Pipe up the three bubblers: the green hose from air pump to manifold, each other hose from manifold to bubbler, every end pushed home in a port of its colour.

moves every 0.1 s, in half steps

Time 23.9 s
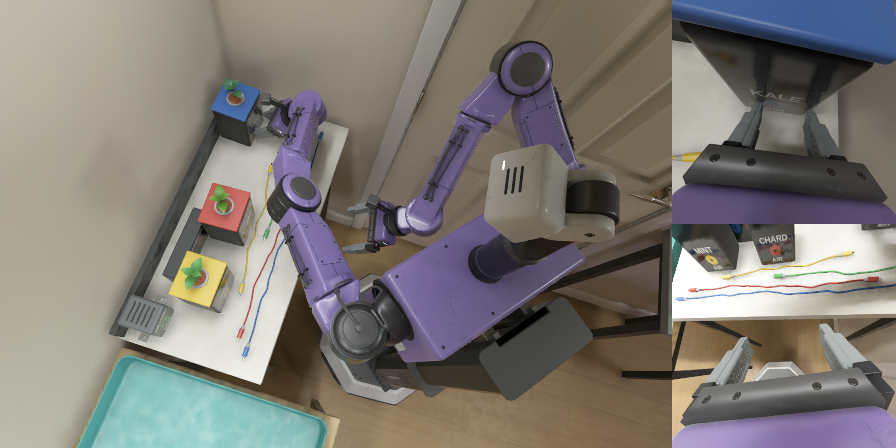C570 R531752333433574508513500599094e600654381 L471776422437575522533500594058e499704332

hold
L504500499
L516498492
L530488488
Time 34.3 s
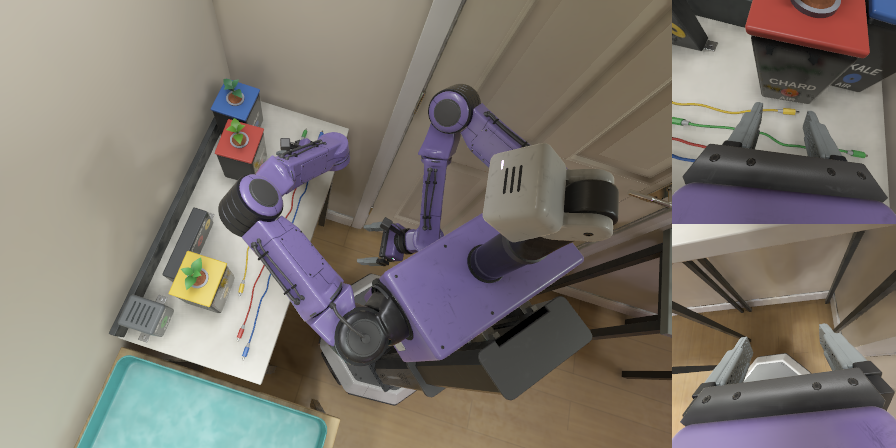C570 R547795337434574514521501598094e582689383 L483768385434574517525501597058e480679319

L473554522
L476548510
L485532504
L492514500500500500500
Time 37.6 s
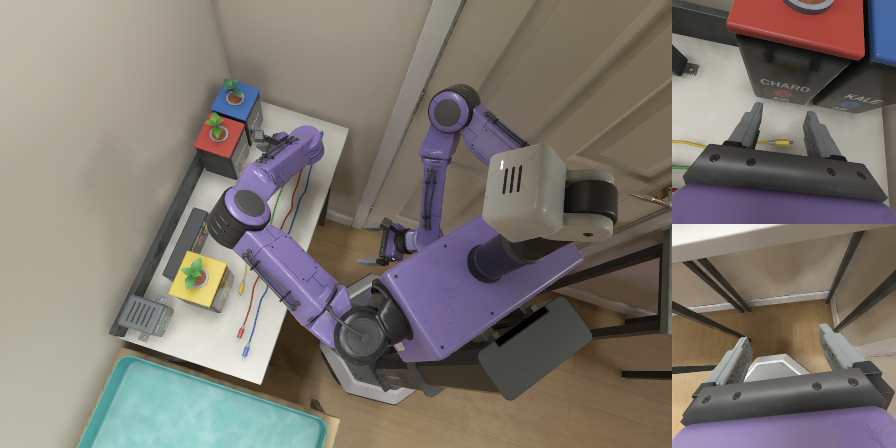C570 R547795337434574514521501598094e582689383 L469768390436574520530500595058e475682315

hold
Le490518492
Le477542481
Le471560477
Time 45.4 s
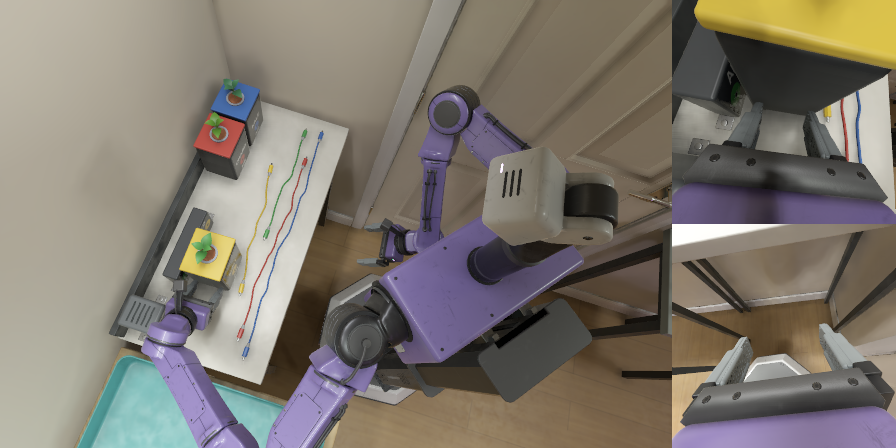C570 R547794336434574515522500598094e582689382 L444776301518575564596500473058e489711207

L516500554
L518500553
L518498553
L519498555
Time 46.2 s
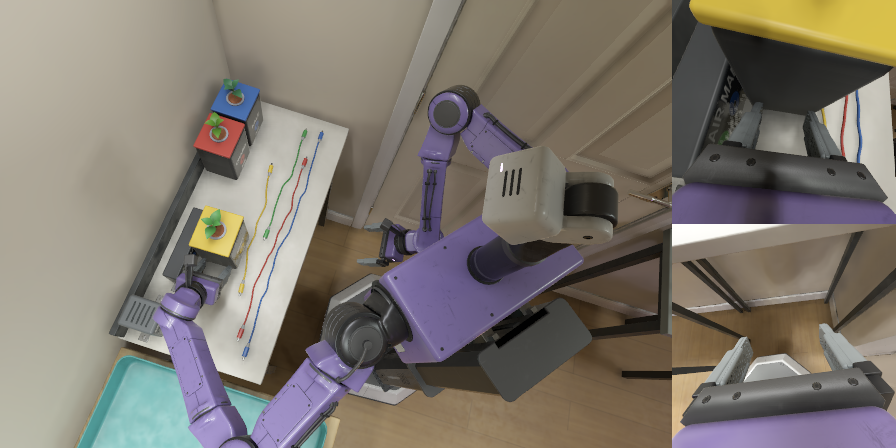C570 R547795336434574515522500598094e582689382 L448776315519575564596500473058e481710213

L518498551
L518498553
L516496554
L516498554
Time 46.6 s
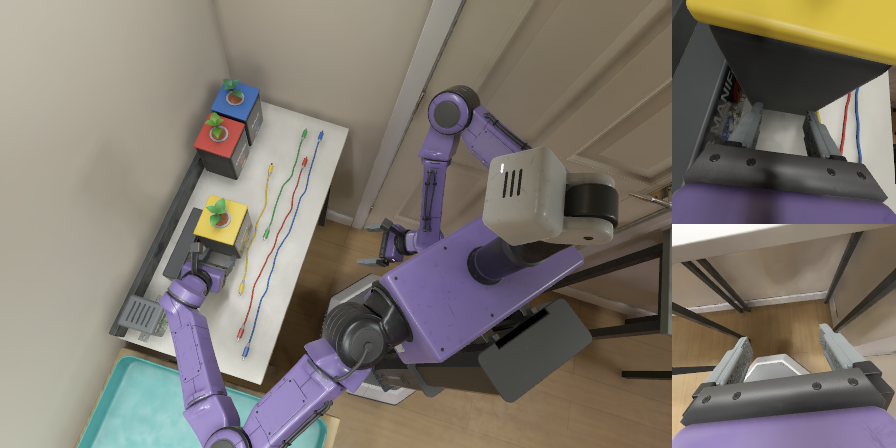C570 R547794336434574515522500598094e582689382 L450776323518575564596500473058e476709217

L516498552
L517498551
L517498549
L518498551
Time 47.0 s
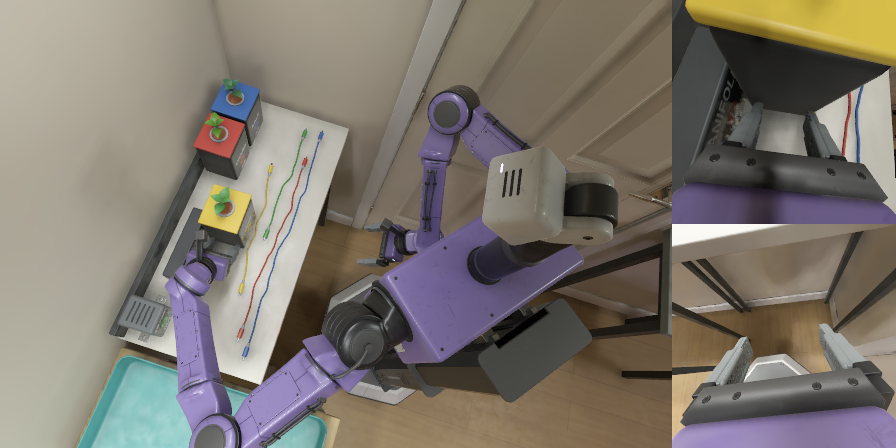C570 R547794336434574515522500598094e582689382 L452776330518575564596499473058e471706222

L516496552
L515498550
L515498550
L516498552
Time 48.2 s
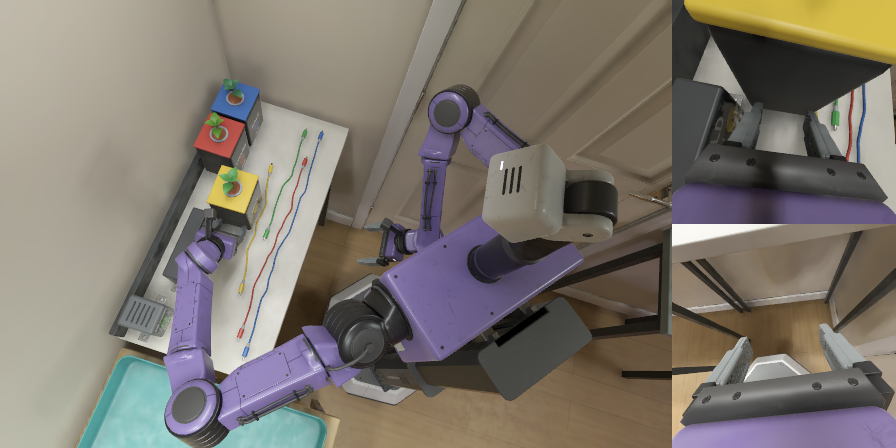C570 R547795337434574515522500598094e582689382 L455776342518574564596500473058e463698234

L502500501
L504498507
L506496515
L508496523500500500500
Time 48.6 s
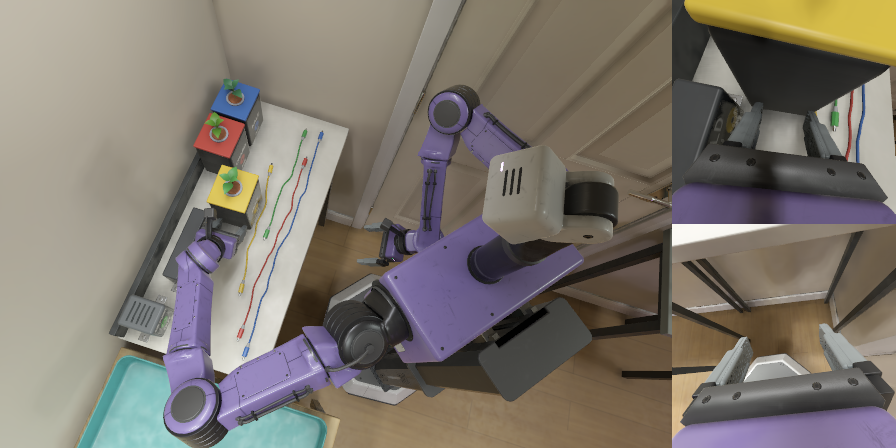C570 R547795336434574515522500598094e582689382 L456776343518574564596500473058e462698234

L509496527
L509498529
L510498530
L509498533500504500500
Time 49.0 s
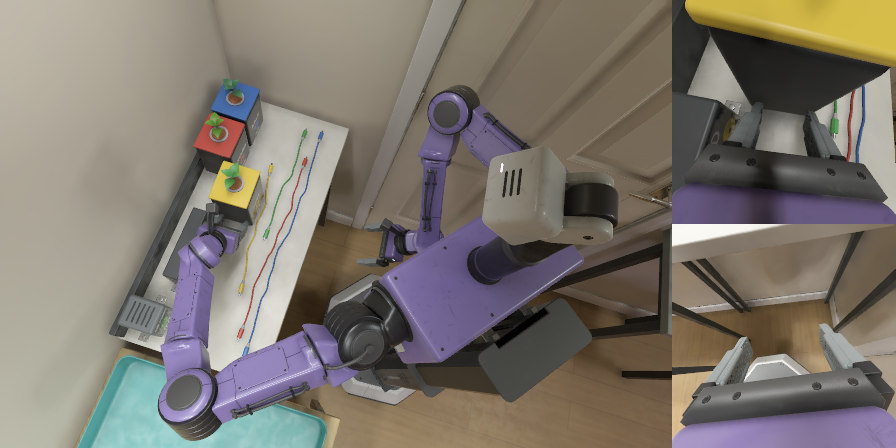C570 R547795336434574515522500598094e582689382 L456776346518575564596499473058e460695238

L506498531500506500500
L507496527
L504496515
L499496498502502501500
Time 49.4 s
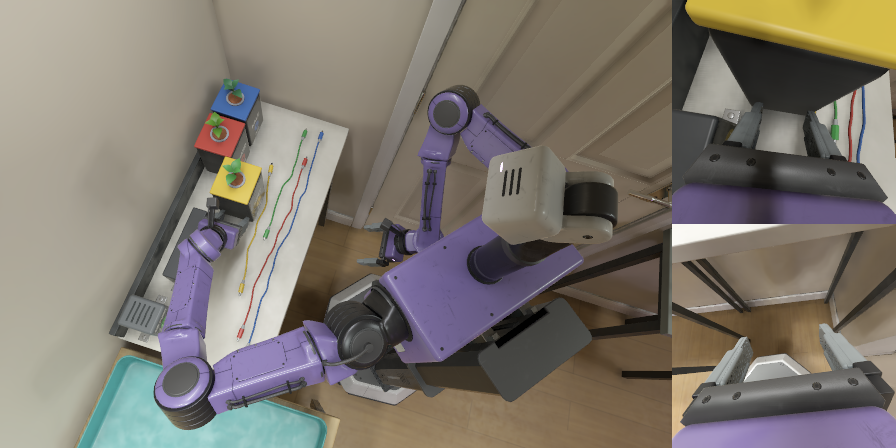C570 R547795336434574515522500598094e582689382 L457776348520575563596499471058e459693243

L495494483
L492482469
L490466463
L491458467
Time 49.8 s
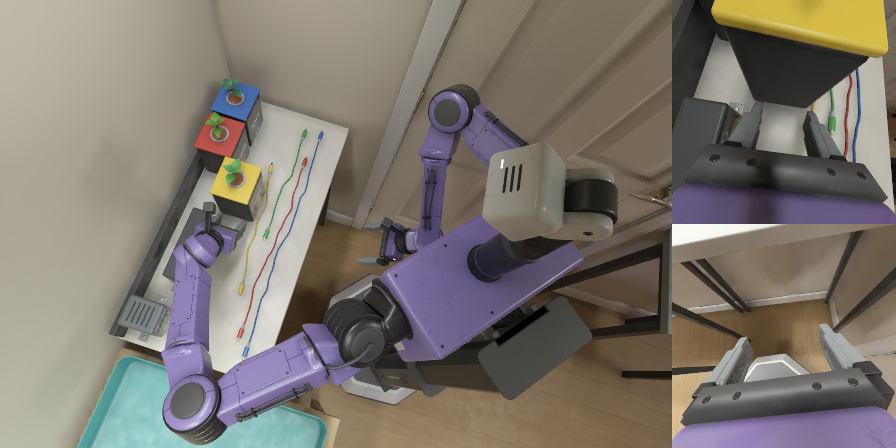C570 R547795337434574515522500598094e582689382 L455772344520575564595500470058e462697235

L493462475
R500500500 L496478486
hold
hold
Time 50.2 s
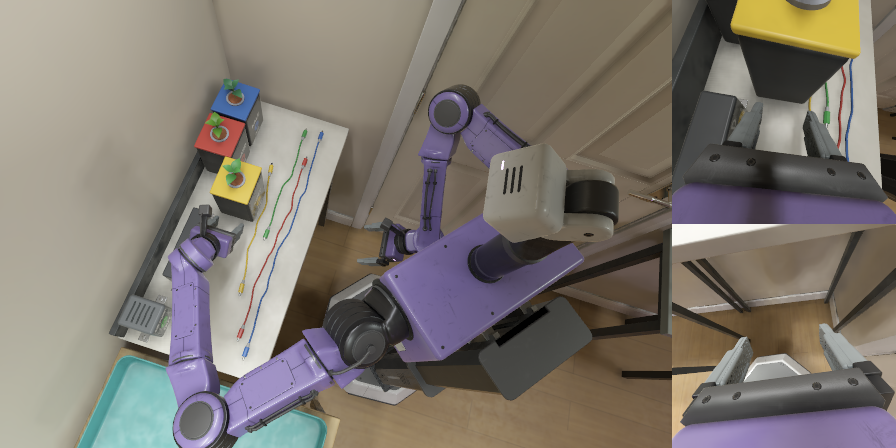C570 R547795337434574515522500598094e582689382 L455768341520575564595500470058e465702229

R500500500 L501498502
hold
hold
L500500500
hold
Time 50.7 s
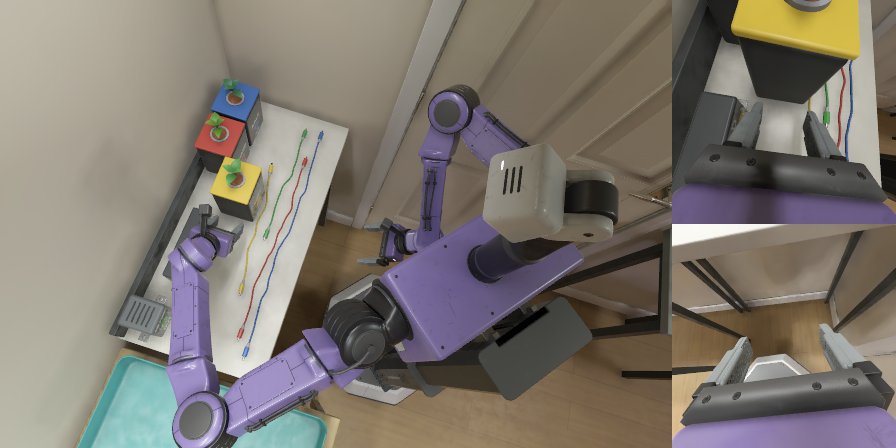C570 R547795336434574515522500598094e582690382 L455768341520575564595500470058e465702229

L501490502500496500500
L503470503500488500500
L508444506500476500500
L508422508500466500500
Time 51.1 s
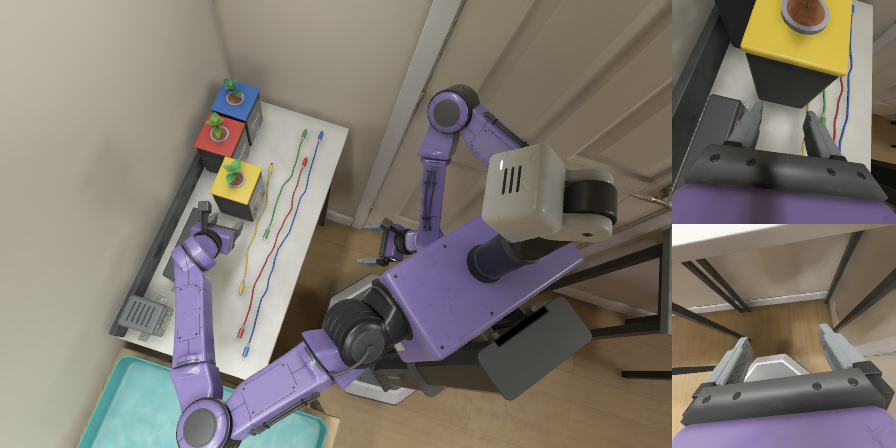C570 R547795337434574515522500598094e582690382 L455762342514575565598500479058e467703227

L509406510500460500500
L509400510498458501500
L508400508494458500500
L508406506487460499500
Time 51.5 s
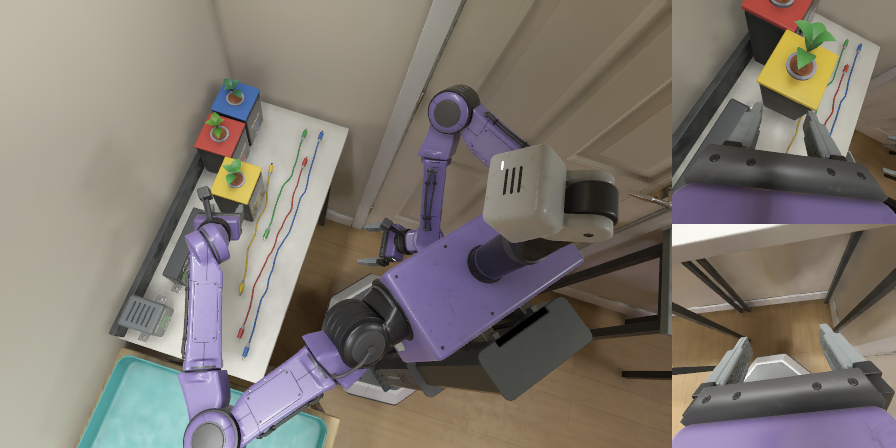C570 R547795336434574515522500598094e582690382 L457745343498576565600500504058e469705224

L510410506482460496500
L512412505481460497500
L521422509481462497500
L533438516481462497500
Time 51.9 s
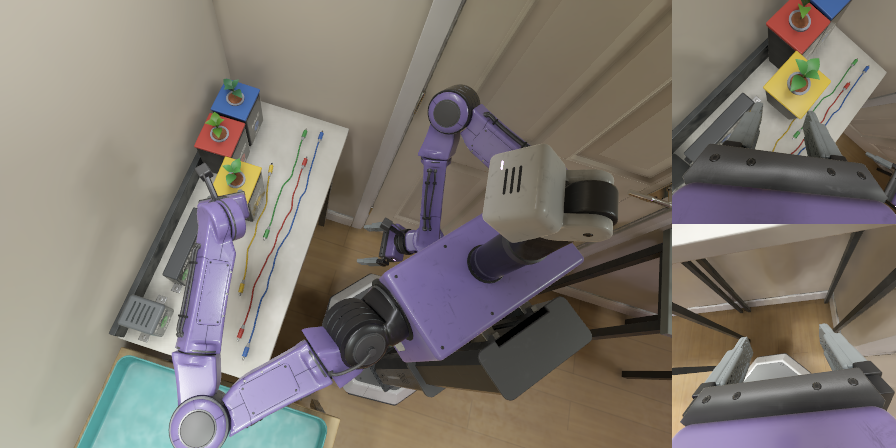C570 R547795336434574515522500598094e582690382 L459730345485583553596500528058e464698231

L550458526484460494500
L567476534486458495500
L577492540490458494500
L579504541493458496500
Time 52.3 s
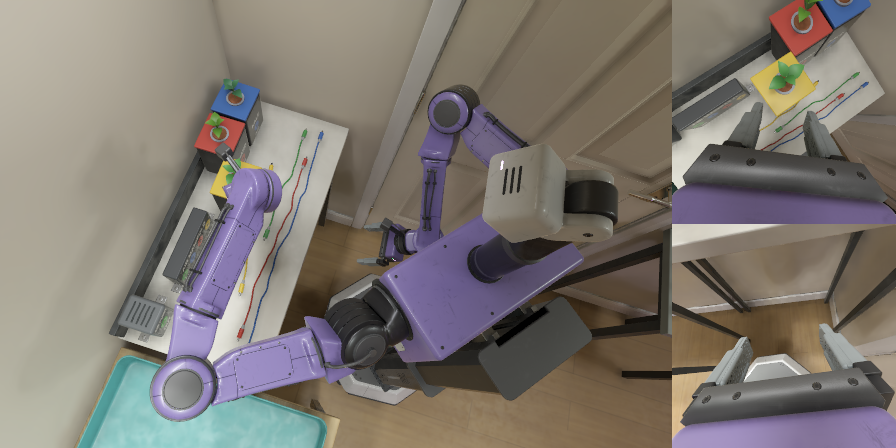C570 R547795336434574515522500598094e582690382 L471726351475588541586500551058e459683246

L569524536498458499500
L550548526502458501500
L532572519505458505500
L520588511508456506500
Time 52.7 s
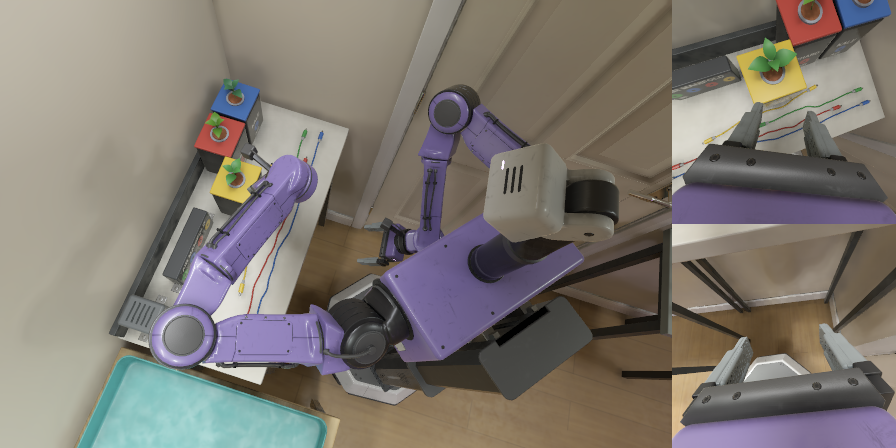C570 R547795336434574515522500598094e582690382 L479735355464587534570501572058e458673263

L514596507508458508500
L512594505509460512500
L509592504508460514500
L510588506508460516500
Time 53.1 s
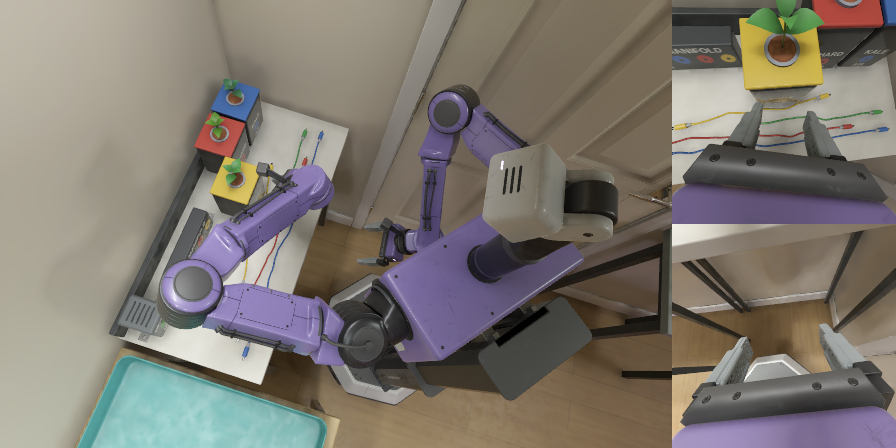C570 R547795336434574515522500598094e582689382 L481752356450582527549501587058e459673279

L507586504511462518500
L505582505511464518500
L499578504508472514500
L491572504504482509500
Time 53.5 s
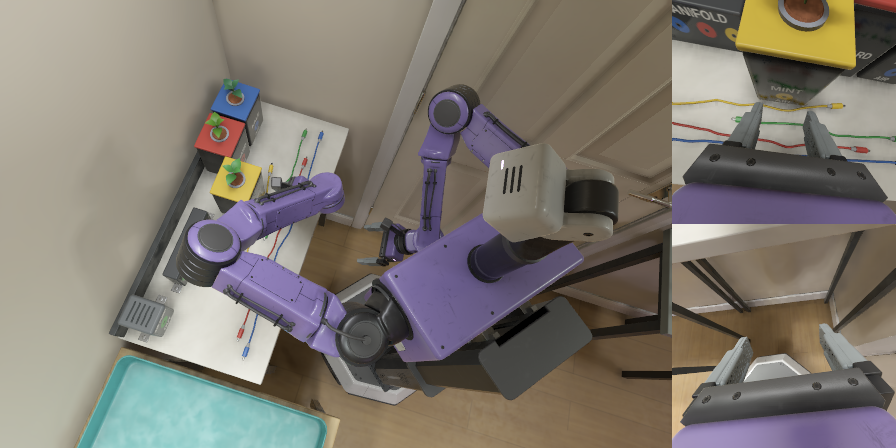C570 R547795337434574515522500598094e582689382 L482766357437575520530500595058e464679297

L483566505
L477556506
L481540505
hold
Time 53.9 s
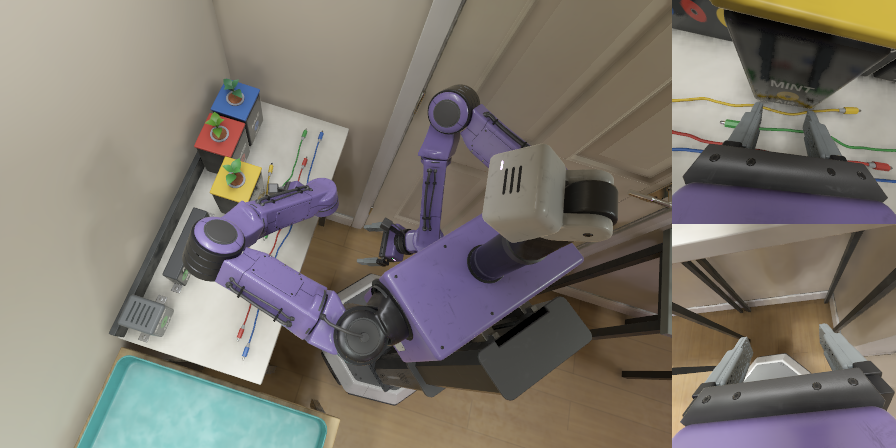C570 R547795336434574515522500598094e582690382 L478776358436574519529500596058e464685301

hold
L500500500
hold
L500500500
L496500501
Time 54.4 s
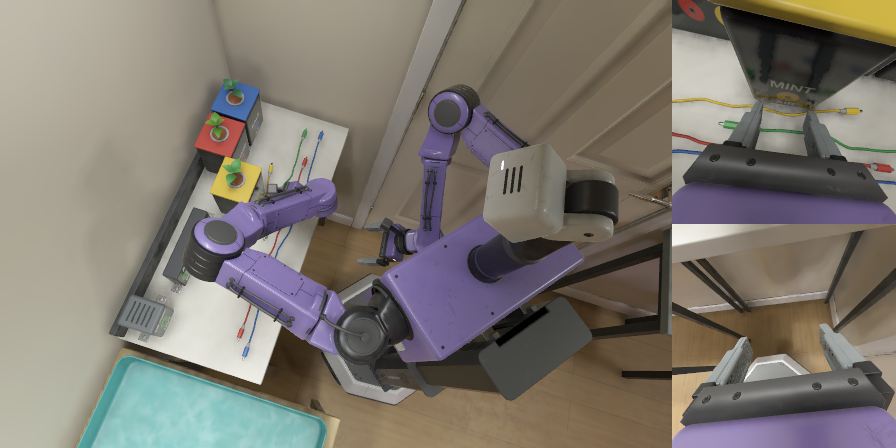C570 R547795336434574515522500598094e582690382 L478776358436575519529500596058e464685301

L488500503
L481500505
L475500509
L471500510500498500500
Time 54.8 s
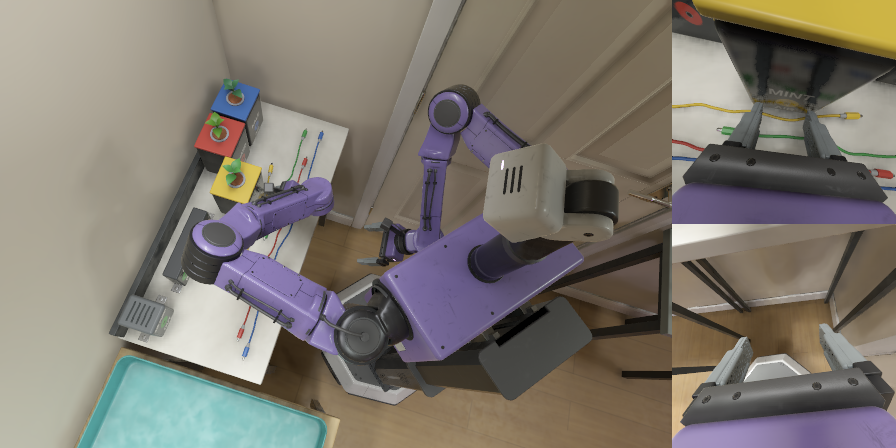C570 R547795337434574515522500598094e582690382 L475776359436575519529500596058e463686300

L470500510500496500500
L464500512
L456500514501496502500
L455502512
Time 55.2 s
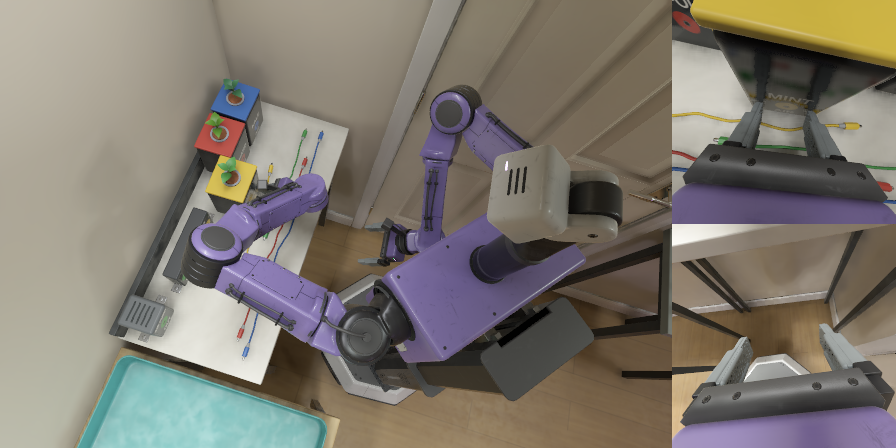C570 R548794336434574515522500598094e582690382 L471776361436575518527500596058e463686298

L457502511
L459500511
L461500510
L462500512
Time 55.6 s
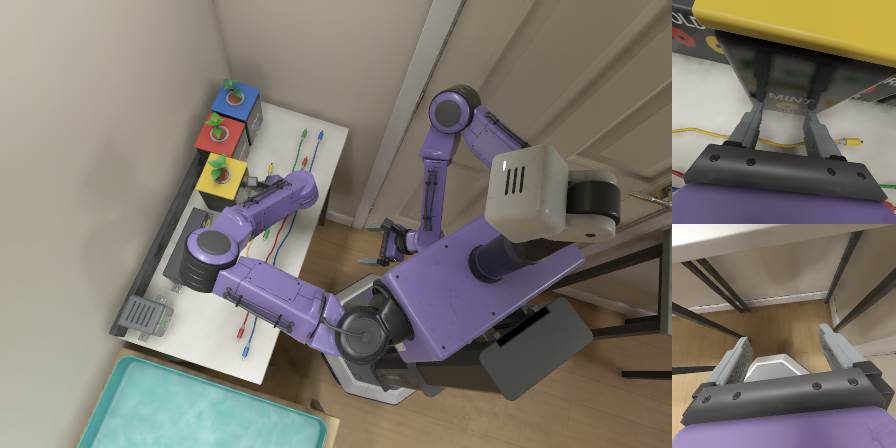C570 R548794336434574515522500598094e582690382 L465776362436575517527501596058e462686296

L459502511
L459502511
L461500510
L463500510502502501500
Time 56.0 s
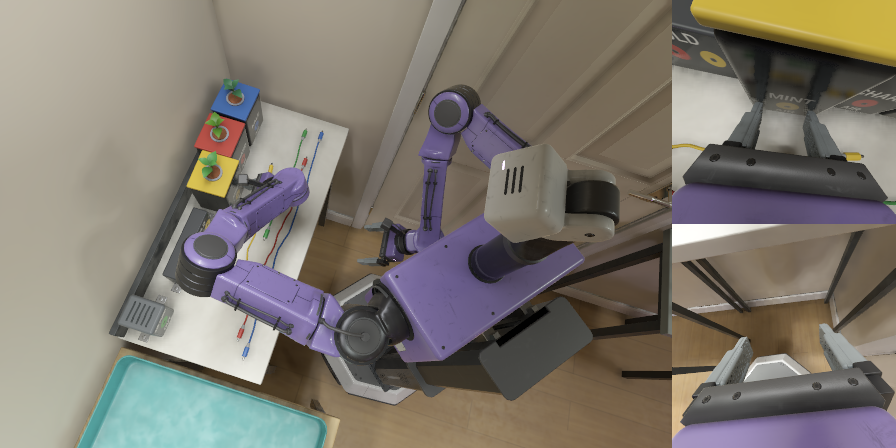C570 R547795336434574515522500598094e582690382 L460776364436575517527501596058e461687294

L463500508
L464502505501504502500
L467500507501504502500
L472500505500504500500
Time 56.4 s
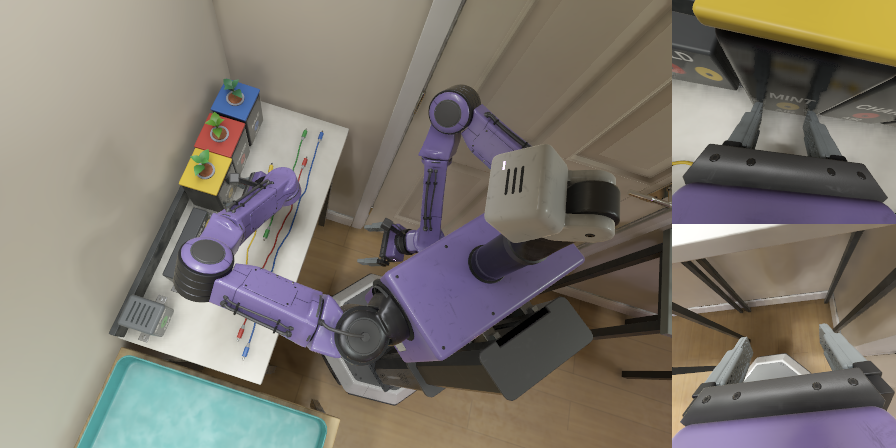C570 R547795336434574515522500598094e582690382 L455776364436575519529500596058e460687292

hold
L492500502
L510500497
L525490493501500502500
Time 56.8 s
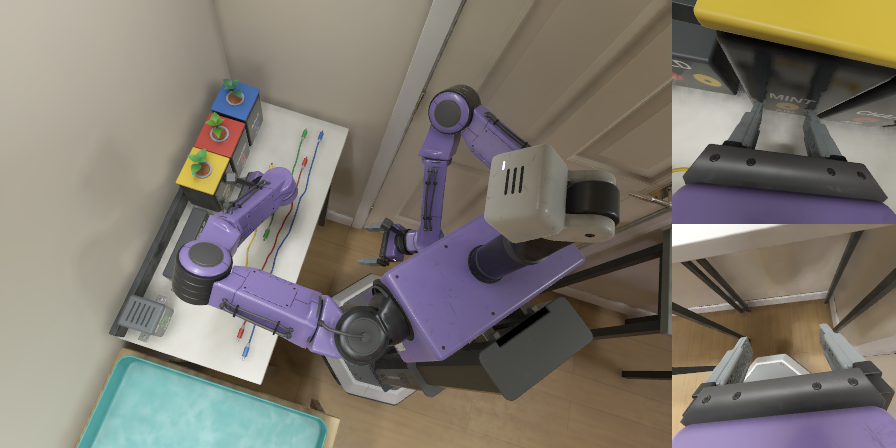C570 R547795336434574515522500598094e582690382 L454776365437575520530500596058e460687291

L536474488
L536460488
L529458490
L517470495
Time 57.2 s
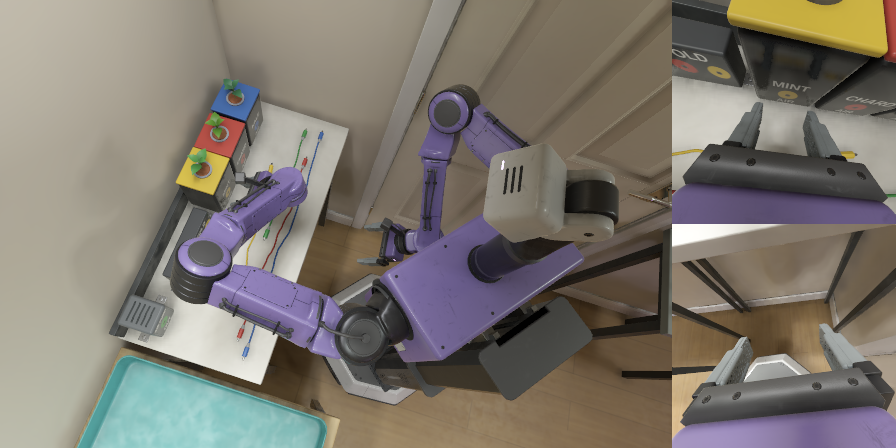C570 R547795336434574515522500598094e582690382 L460770363436574520530500595058e460683291

L508484498
hold
hold
hold
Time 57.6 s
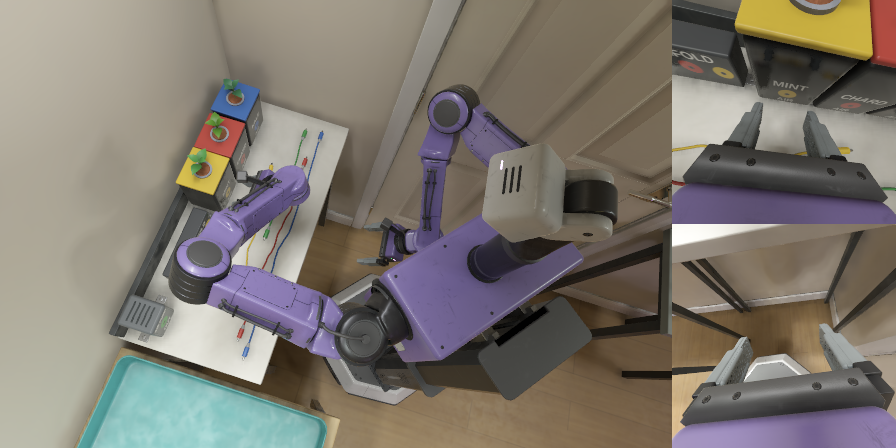C570 R547795337434574515522500598094e582690382 L461768363436574520530500595058e460682291

L499500490500490500497
L498500478500480500492
L498502461501468502500
L498502453501460502495
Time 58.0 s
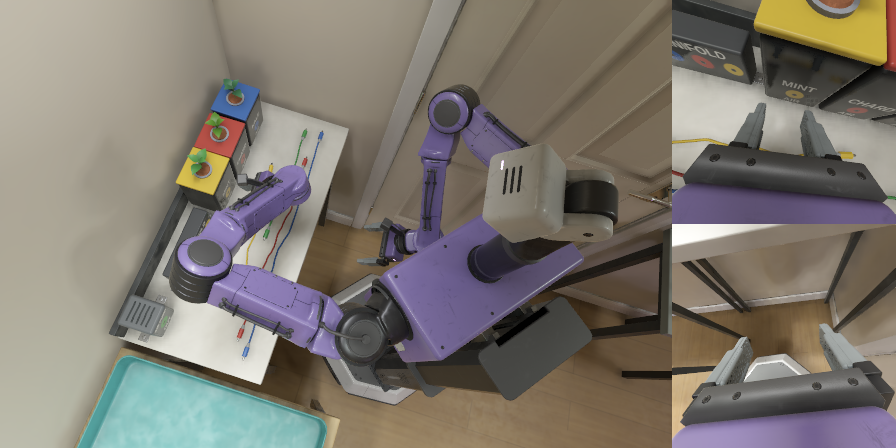C570 R547795337434574515522500598094e582690382 L460769359434574513520500598050e460682291

L500502446499456502500
L500502444499454502494
L499502442499454502500
L499502442499454502495
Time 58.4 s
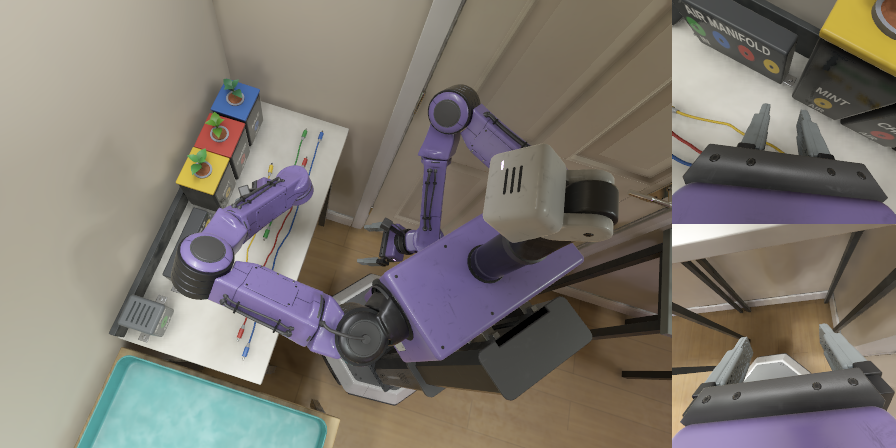C570 R547795337434574515522500598094e582690382 L460769349432573495493500600039e461682293

L502502444501454502500
L502502444501452502495
L504502443499452502500
L504502443499454502500
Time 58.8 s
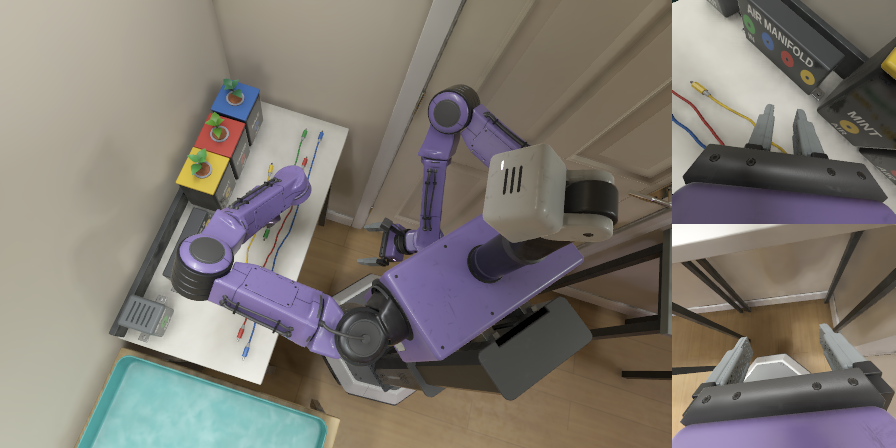C570 R547795336434574515522500598094e582690382 L460769339436573476465500594029e461683292

L504502445499454502500
L504502445498454501500
L504502445498454501500
L504504443498454501497
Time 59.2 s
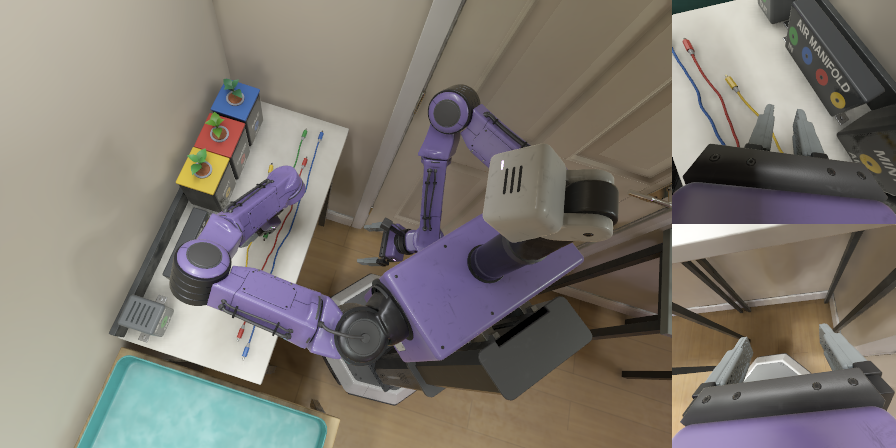C570 R547795337434574515522500598094e582690382 L461770330444572458440500580029e459685290

L504504445498454501500
L506502445498452501500
L507502447498452501500
L507502447499454502500
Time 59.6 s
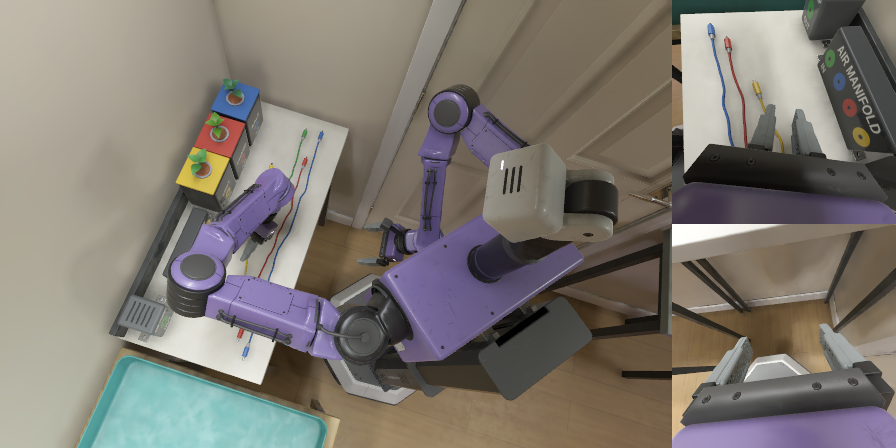C570 R547795337434574515522500598094e582690382 L462770320459571443420500559026e458687285

L507502447498454501500
L509502446496454501500
L507502449496454501500
L508502452498456501500
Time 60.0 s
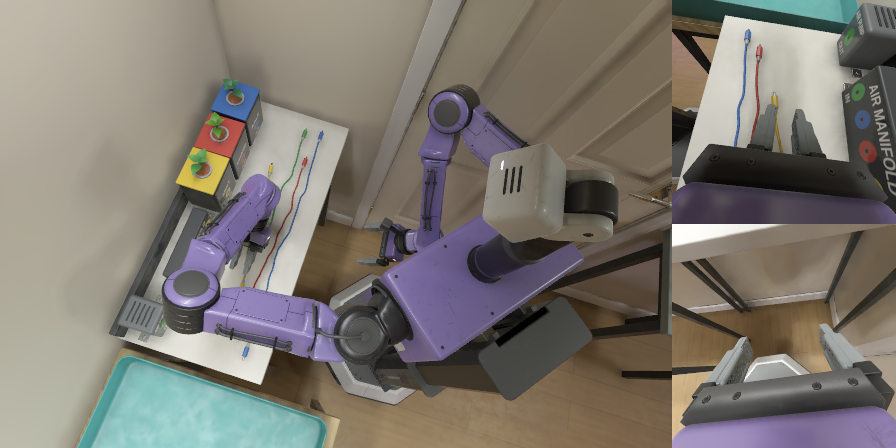C570 R547795336434574515522500598094e582690382 L463771310476570433406501535026e456689278

L506502461498464501500
L505500470498472501500
L504500482
hold
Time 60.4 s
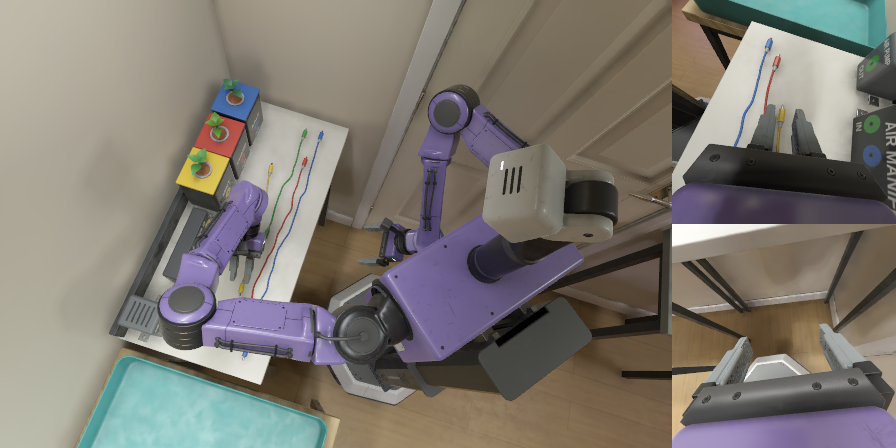C570 R547795336434574515522500598094e582690382 L464771305488569429401500516026e455691273

hold
hold
L498520492501500502496
L496540486501500502494
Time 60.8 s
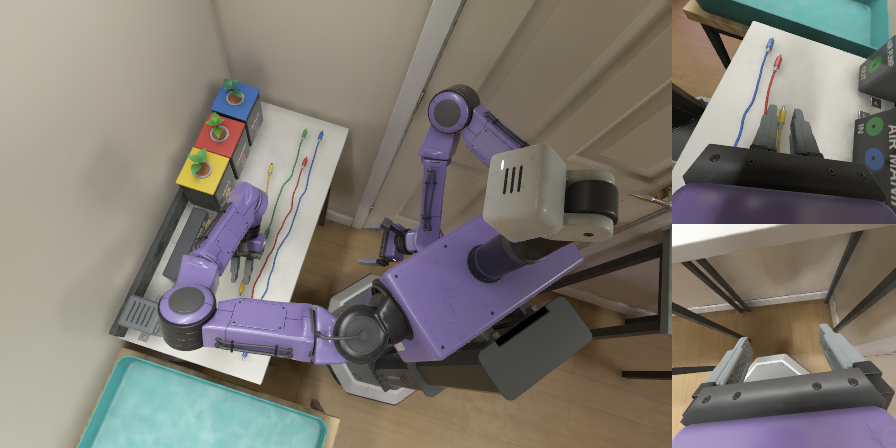C570 R547795337434574515522500598094e582690382 L464773304488569429401500516020e455691272

L496550485
L497544488
L498536494
L499528498
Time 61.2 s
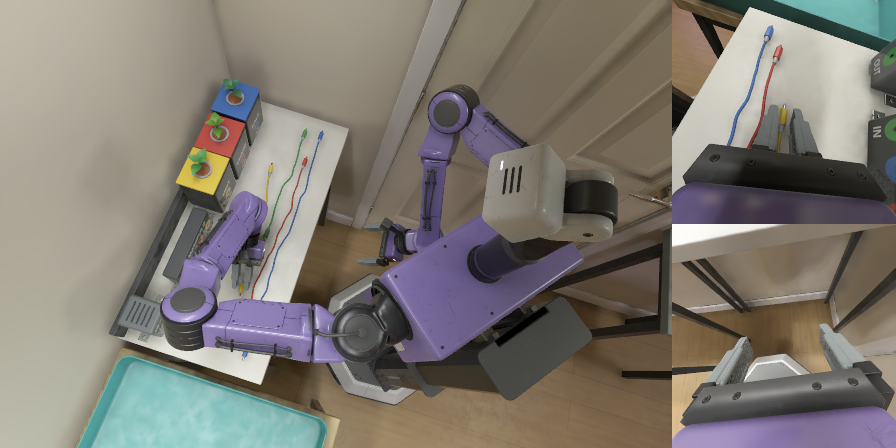C570 R547795336434574515522500598094e582689382 L464780302488569429401500516020e455695273

L500518500
hold
L500502500
hold
L500500500500500500480
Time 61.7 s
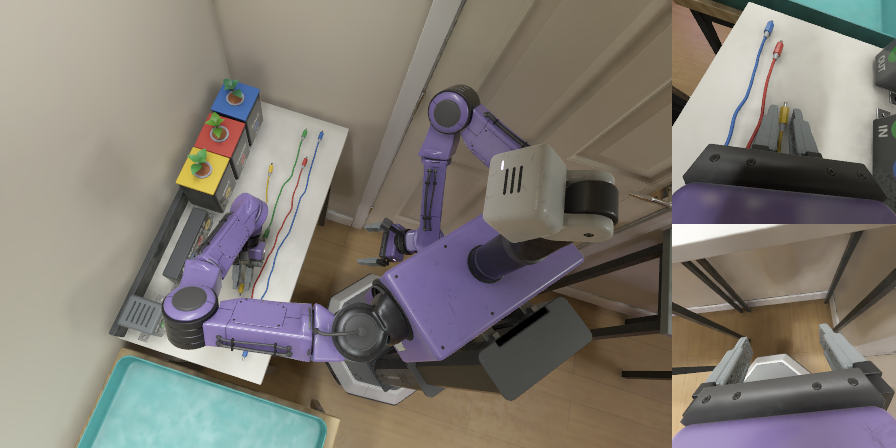C570 R547795336434574515522500598094e582690382 L464782302488569429401500516020e455697273

hold
hold
hold
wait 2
L500476500
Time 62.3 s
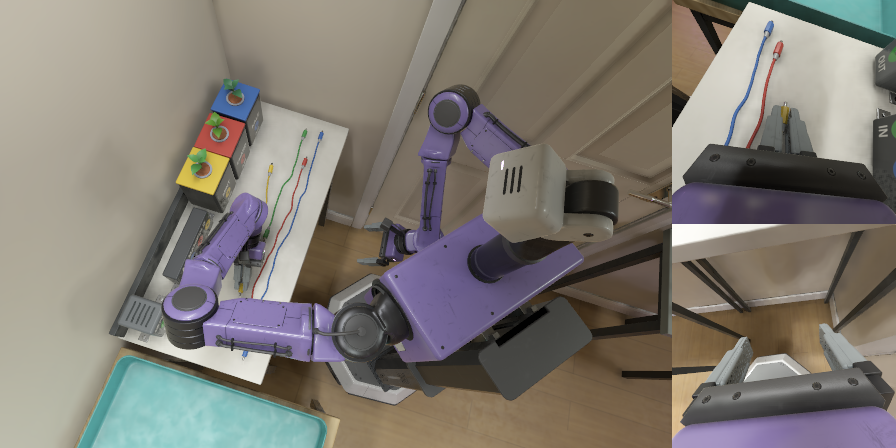C570 R547795336434574515522500598094e582690382 L464782302488569429401500516011e455697273

L499454502500502500500
L498442507500510500500
L497448511500520500500
L494462518500532500500
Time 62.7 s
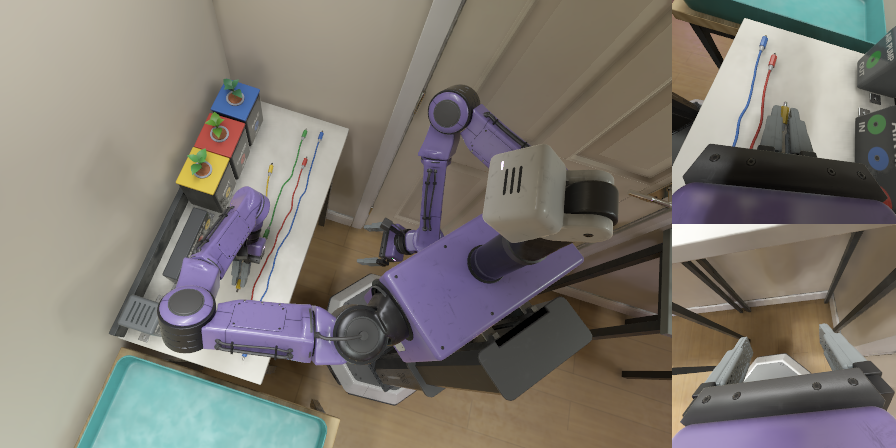C570 R547795336434574515522500598094e582690382 L463773303483570430403500524011e455692272

L490474523500540500500
L489482528498546501500
L489484530498546501500
L489486530500546500500
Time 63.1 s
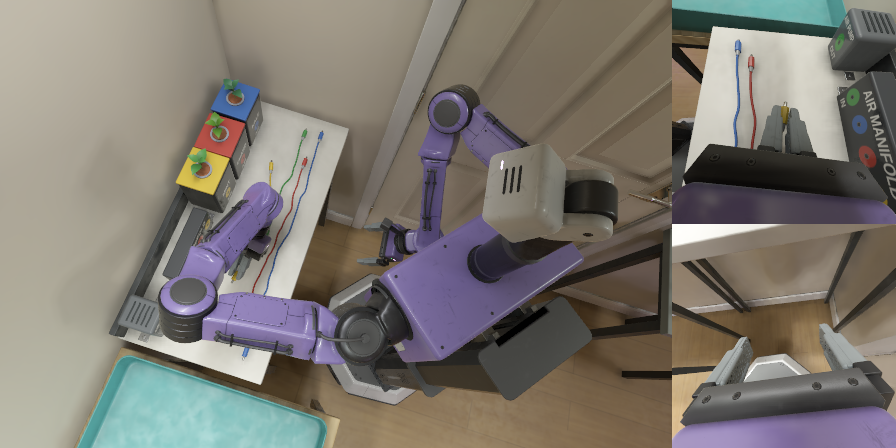C570 R547795337434574515522500598094e582690382 L461769308465569437413500549011e456687275

L491486529500546500500
L491486529500546500500
L492486531500546500500
L492486531500546500500
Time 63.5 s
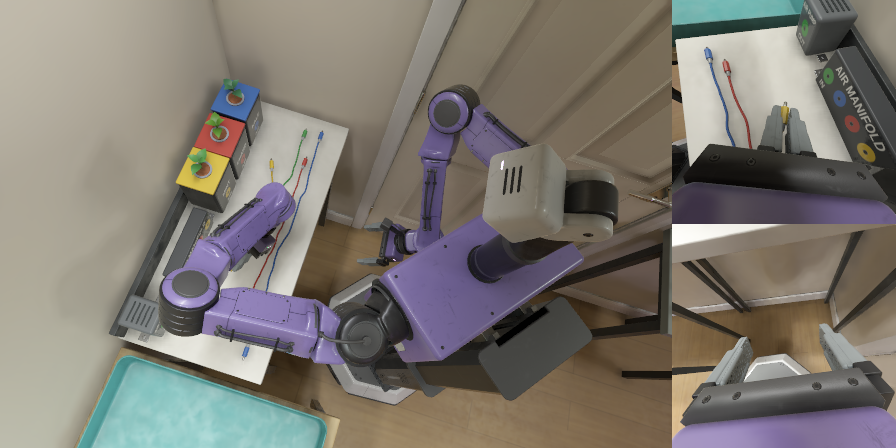C570 R547795336434574515522500598094e582690382 L459767313449569449430500571011e457683278

L492486533500546500500
L492488533500546500500
L493490535500546500500
L493494535500546500500
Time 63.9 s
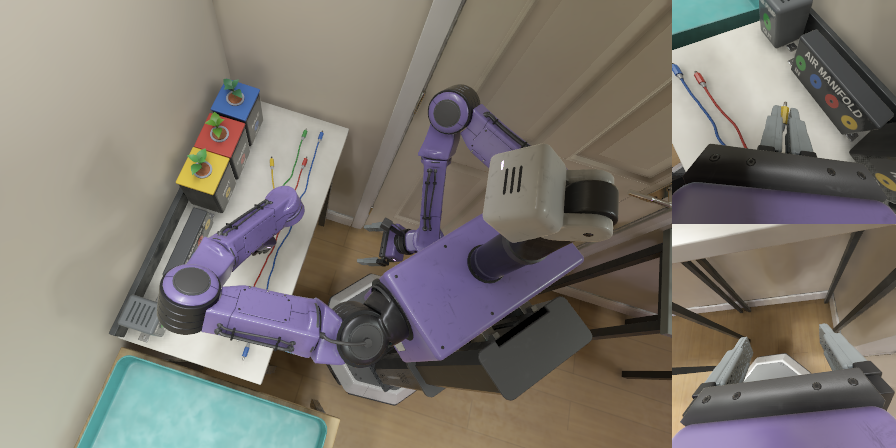C570 R547795336434574515522500598094e582690382 L458765319437569466453500588011e457680278

L495498534500546500500
L495500534500546500500
L495502536500546500500
L495502536500546500500
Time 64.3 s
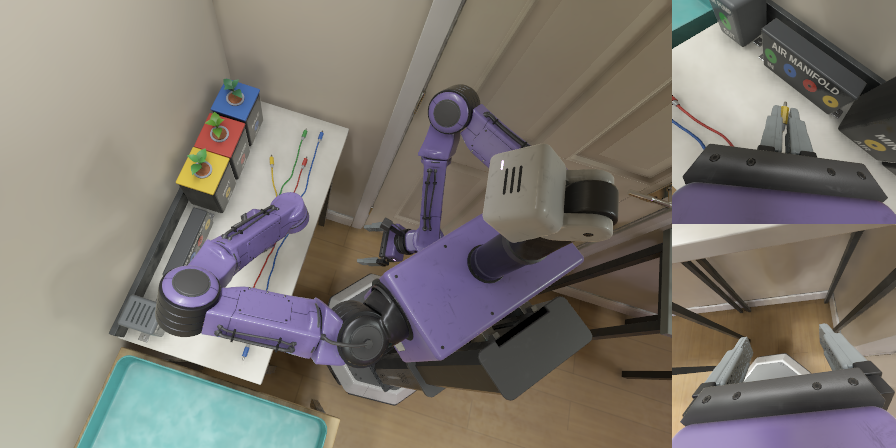C570 R547795336434574515522500598094e582690382 L457765326429569485479501598011e457679277

L495504536502546499500
L496502538502546499500
L497504538500546500500
L497504536500546500500e496510468
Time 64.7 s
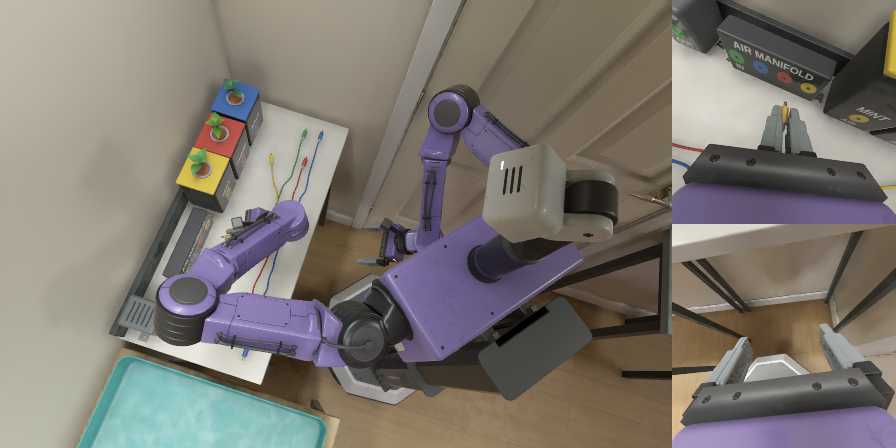C570 R547795336434574515522500598094e582690382 L456766332428569505507500600011e457678274

L496506534500544500500
L489514530502536499500
L480522528502528501500
L471530522
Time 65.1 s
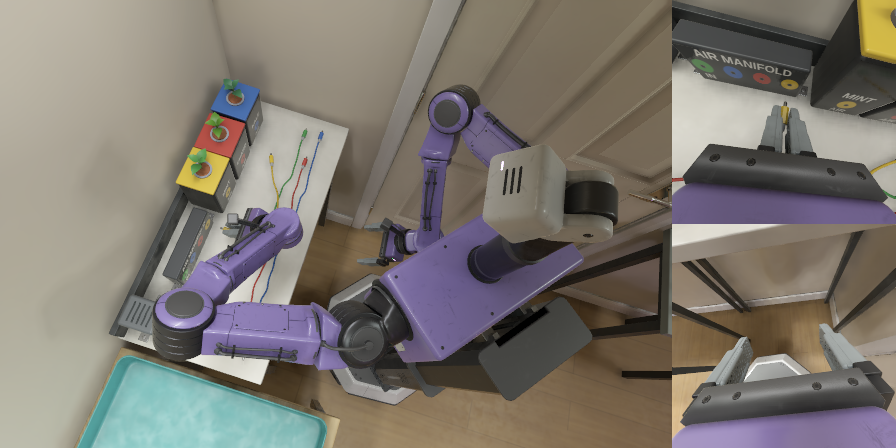C570 R547795336434574515522500598094e582690382 L454769338431569521528500596011e456681269

L469532516
L477524508500502500500
hold
L498502501
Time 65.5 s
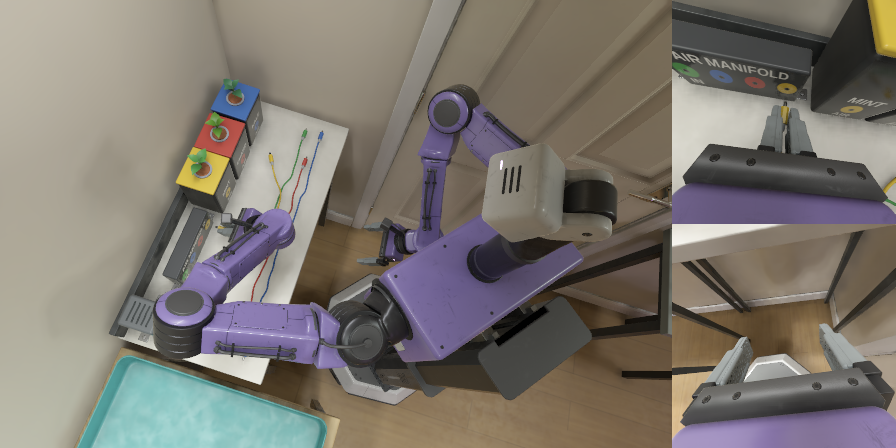C570 R547795337434574515522500598094e582690382 L450772339431569522530500595011e456683269

hold
hold
L491500504497500495500
L481500507496500491500
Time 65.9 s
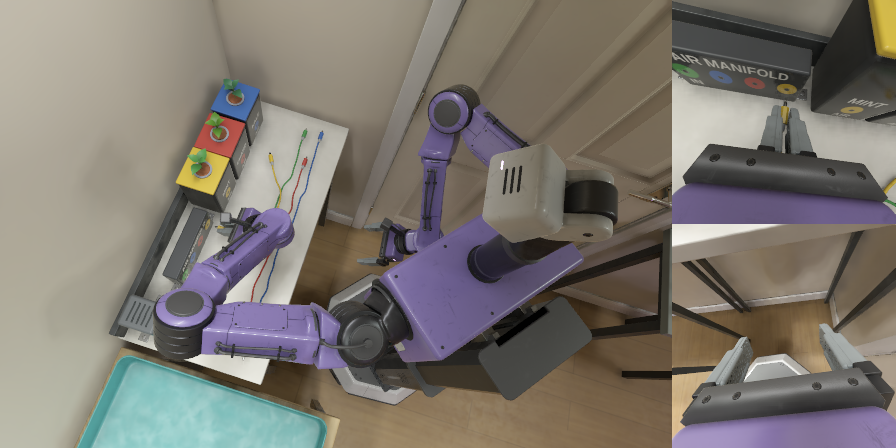C570 R547795337434574515522500598094e582690382 L449772340432570521530500595011e456683269

L477498506497498490500
L479498506498500492500
L481498505
L483500506499500498500
